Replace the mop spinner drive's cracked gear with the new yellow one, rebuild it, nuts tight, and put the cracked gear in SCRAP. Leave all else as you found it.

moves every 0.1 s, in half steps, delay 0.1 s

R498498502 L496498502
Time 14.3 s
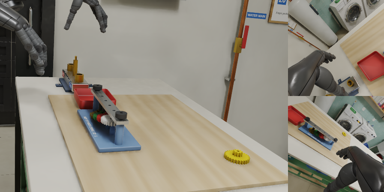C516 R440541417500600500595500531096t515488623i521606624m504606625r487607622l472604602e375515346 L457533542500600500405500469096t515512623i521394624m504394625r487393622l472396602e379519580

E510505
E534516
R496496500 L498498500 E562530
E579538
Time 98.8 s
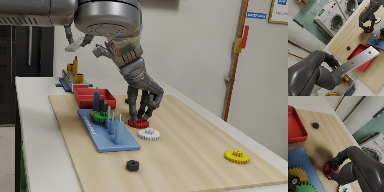C516 R507581479500600500564500577016t515529624i524559626m506561625r490543556l478542551e488505386 L452544540500600500400500499022t515472624i524435626m506434625r490457556l478458551e353501561

R493428495t500492500m500510500r500498506l501498505e495450490
R484412492t500496500r500499504l501499504
R460416481r500497505l500500504
R437430469r500498503l500499504
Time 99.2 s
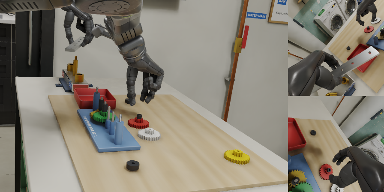C516 R504566478500600500564500577036t515521624i524572626m506572625r490541561l478540555e487496384 L452544540500600500400500499022t515472624i524435626m506434625r490457556l478458551e353501561

R415460459r500499503l501499504e493466467
R409488457e495476474
R426510463r500501502e498490482
R452516475
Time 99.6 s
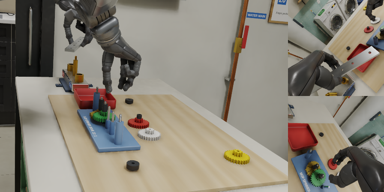C516 R488560471500600500564500577036t515521624i524573626m506572625r490539564l479539559e486489377 L452544540500600500400500499022t515472624i524435626m506434625r490457556l478458551e353501561

R477514487
Rr500500501
hold
hold
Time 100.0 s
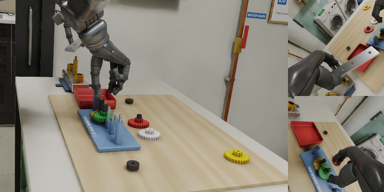C516 R483562469500600500564500577036t515521624i524573626m506572625r490540566l479539560e486489376 L452544540500600500400500499022t515472624i524435626m506434625r490457556l478458551e353501561

hold
R499512497t500505500i500494500m500495500
R499526497
R499538497t500505500i500493500m500495500
R501540498t500505500i500493500m500495500
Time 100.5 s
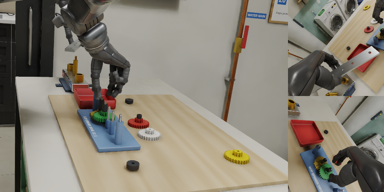C516 R483565469500600500564500577029t515525624i524568626m506569625r490540566l479539560e486491376 L452544540500600500400500499022t515472624i524435626m506434625r490457556l478458551e353501561

R499534497t500504500i500493500m500495500
R499522497t500504500i500493500m500495500
Rt500504500i500493500m500495500
Rt500505500i500493500m500495500
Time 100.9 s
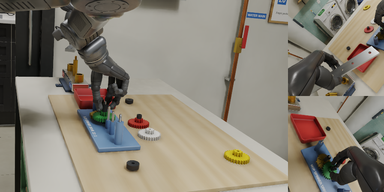C516 R484572469500600500564500577017t515530625i524560626m506563625r490540566l479539560e487496377 L452544540500600500400500499022t515472624i524435626m506434625r490457556l478458551e353501561

R499498497t500505500i500493499m500495500
Rt500505500i499498499m500495500
Rt500505500i499499499m500495500
Rt500503499i499496499m500499499
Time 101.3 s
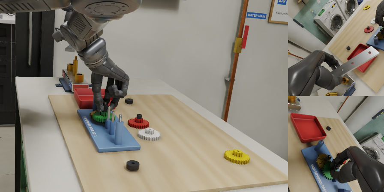C516 R484573469500600500564500577007t515534625i525555626m506557626r490540566l479539560e488497377 L452544540500600500400500499022t515472624i524435626m506434625r490457556l478458551e353501561

Rt501506498i499493498m500498498r500501499l500500499
Rt501508497i498492498m500497498r500500497l500500497
Rm500496498l501500497
R499490497r500500497
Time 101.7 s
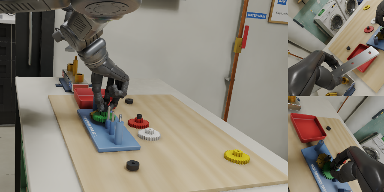C516 R484573469500600500564500577005t515536624i525555626m506557625r490540565l479539558e488497377 L452544540500600500400500499022t515472624i524435626m506434625r490457556l478458551e353501561

R499478497r500500497l501501497
R500462496e494472498
R500446496r500500497e492460493 Le500504500
R507442509r500501497l500500498e492460499
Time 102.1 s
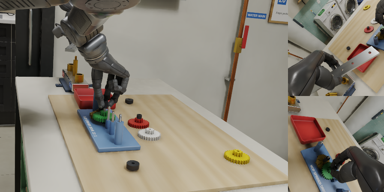C516 R484569469500600500564500577005t515536624i524555626m506557625r490540561l479540555e487494377 L452544540500600500400500499022t515472624i524435626m506434625r490457556l478458551e353501561

R523448530l500500498e493472519
R541458556m500497499r500501498e495484541
R551482575i499494498l500501499e497504563
R552512578r499501499l500501499e498522572
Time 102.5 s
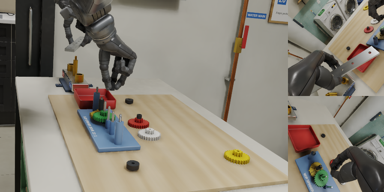C516 R488558475500600500564500577005t515535624i524554626m506556625r490541558l479540553e485488380 L452544540500600500400500499022t515472624i524435626m506434625r490457556l478458551e353501561

R548538570t501509497i499493497e500538568
R537564548t501511497i498493497m500496498r500501499l500501499e500550556
R523578528t501511496r500501499e501554541
R509584510m500495498e502552522
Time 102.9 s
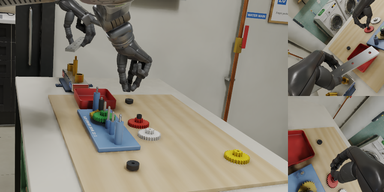C516 R498565489499600499564501577004t515536624i525553626m506556625r490541557l478541552e485494394 L452544540500600500400500499022t515472624i524435626m506434625r490457556l478458551e353501561

R502576501r500501499e502548518
R499556497t501507498i499495498m500497499e500534511
R497538497
R499518497 Lt502480494
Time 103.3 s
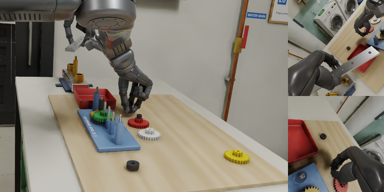C516 R499581491500600499564501577004t514536624i524554626m507556625r490542556l478542551e486504398 L452544540500600500400500499022t515472624i524435626m506434625r490457556l478458551e353501561

R499508497
hold
hold
hold
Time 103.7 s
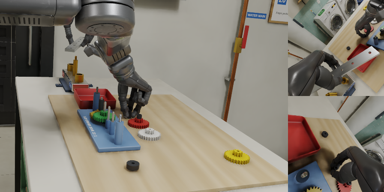C516 R499584491500600500564500577005t514535624i525554626m507556625r490543556l478542551e486506398 L452544540500600500400500499023t515472624i524435626m506434625r490457556l478458551e353501561

Rt501504499i499498499m500498499
Rt500499500i500499500m500499500
Ri500501500m500501500
Rt500499500i500502500m500502500
Rt500498500i500503500m500503500
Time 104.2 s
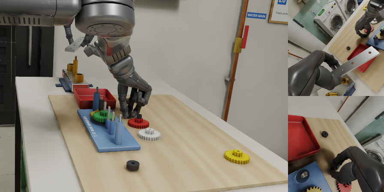C516 R499584491500600500564500577007t514534624i525554626m507557625r490543556l478542551e486506398 L452544540500600500400500499023t515472624i524435626m506434625r490457556l478458551e353501561

R499494497t500497500i500503500m500503500
R499480497t500492500i500511500m500509500r500500503l500498502
R499462497t501487500i499516500m500513500r500499504l501497503
R498440495t501487500i499516500m500514500r500498507l501498505
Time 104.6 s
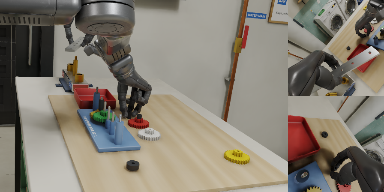C516 R499582491500600500564500577015t514530624i525559626m507561625r490543557l478541551e486505398 L452544540500600500400500499023t515472624i524435626m506434625r490457556l478458551e353501561

R495424492t500492500e498452482
R488414480t500497500r500500504l500500503e499444476
R478420468r500500502e497444463
R462440447r500500502l500500502e500456449
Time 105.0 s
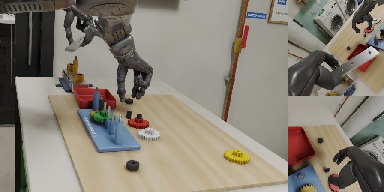C516 R498568489500600500564500577042t515518624i524575626m507575625r490541563l479539557e486496394 L452544540500600500400500499023t515472624i524435626m506434625r490457556l478458551e353501561

R452462430e501468441
R446482422r500500502l500500502e501476436
R449502425e501488442
R461512445e501496458
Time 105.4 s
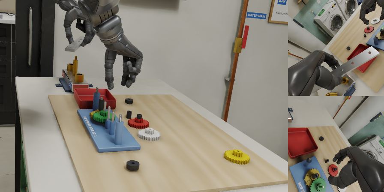C516 R489559477500600500564500577042t515518624i524575626m507575625r490541565l478539559e486489382 L452544540500600500400500499023t515472624i524435626m506434625r490457556l478458551e353501561

R476516467
R489512485
R496506494
hold
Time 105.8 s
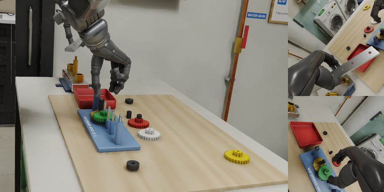C516 R484562469500600500564500577042t515518624i524575626m507575625r490541566l478539559e486489376 L452544540500600500400500499023t515472624i524435626m506434625r490457556l478458551e353502561

hold
hold
R499514497t500505500i500494500m500495500
R500532496
R500548496t500505500i500494500m500495500
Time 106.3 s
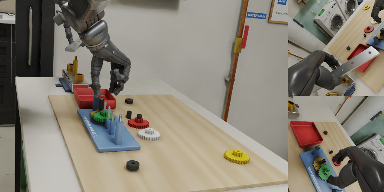C516 R484563469500600500564500577040t515519624i524574626m507574625r490541566l478539559e486490376 L452544540500600500400500499023t515472624i524435626m506434625r490457556l478458551e353502561

R499552497502500501500t500504500i500493500m500495500
R499544497t500504500i500493500m500495500
R499530497t500504500i500493500m500495500
R499514497t500505500i500493500m500495500e500502504
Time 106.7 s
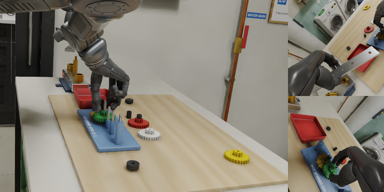C516 R484574469499600500564500577026t515525624i524565626m507567625r490541566l478539559e488497377 L452544540500600500400500499023t515472624i524435626m506434625r490457556l478458551e353502561

Rt500505500i500493500m500495500e499498508
Rt500505500i500493500m500495500
Rt500505500i500492499m500494500
Rt500505500i500498499m500494500
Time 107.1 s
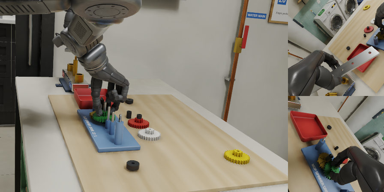C516 R484575469500600501564500577014t515530625i524558626m507561625r490541566l478539559e488498378 L452545540500600500400500499023t515472624i524435626m506434625r490457556l478458551e353502561

Rt500501500m500497500
Rt501508498i498494498m499498498r500500499
Rt501513496i498490497m499495497r500500497l501501498
Rt501515495i498489497m499494497
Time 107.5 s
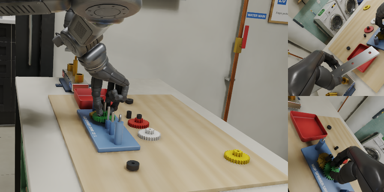C516 R484575469500600500564500577011t515531625i524557626m506559626r490541566l478539559e488498378 L452544540500600500400500499023t515472624i524435626m506434625r490457556l478458551e353502561

R499486497t501513496i498491497r500500497l501501497
R499464497t502513496i497491497r500500497
R501438498t503513496l500500498
R501422498t503511497i497492497m500496498r500500497l500500498e489448489
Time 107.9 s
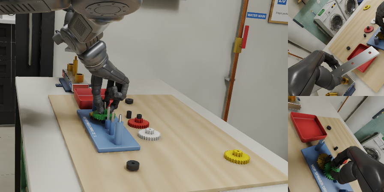C516 R484573469500600500564500577009t514533624i525555626m506558625r490541562l479540556e487496377 L452544540500600500400500499023t515472624i524435626m506434625r490457556l478458551e353502561

R510422508l500500498e487448499
R531436527i498491497r500500497l500501498
R548460548l500501498
R565478565r499501497l500501498
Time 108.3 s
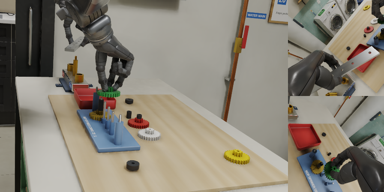C516 R486558471500600500564500577009t514533624i524555626m506558625r491541559l479540554e485487377 L452544540500600500400500499023t515472624i524435626m506434625r490457556l478458551e353501561

R573494573
R575502573t503512496l500501498e497522570
R570516569t503514496i497490496m500495498r500501499e496532573
R563538560t503515495i497489496e495544569 Le502504501
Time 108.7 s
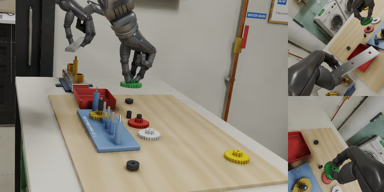C516 R501556486499600500564501577009t514533624i525555626m506558625r490542557l478542552e485490389 L452544540500600500400500499023t515472624i524435626m506434625r490457556l478458551e353501561

R549560546t503516495m500494498r500502499e495552558
R532576529m500494497
R515584512
R506578502
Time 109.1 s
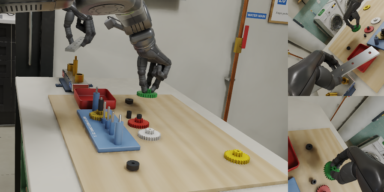C516 R511567497499600500564501577008t514533624i525555626m506558625r490543556l478542551e484500401 L452544540500600500400500499023t515472624i524435626m506434625r490457556l478458551e353502561

R501558498t503513496i497490496m500495498
R498536499t503511497i497491497m500496499
R499518497
hold
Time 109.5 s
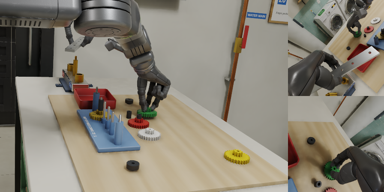C516 R512580497499600500564500577009t514533624i525555626m506558625r490543556l478542551e484508403 L452544540500600500400500499023t515472624i524435626m506434625r490457556l478458551e353502561

R499500497m500496498
hold
hold
Rt503509498i498494498m500498499
